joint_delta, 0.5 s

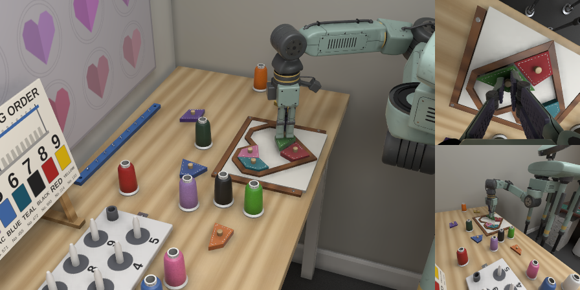R joints 80 100 -75 130 107 -95 14, 565 -84 52, -2 0 -100, -61 79 1, 10. Torso joints 571. Base. Camera 41 964 829, 47 -67 -58, -83 -56 -2

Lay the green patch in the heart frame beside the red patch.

R503491487508485506501490 B500500500
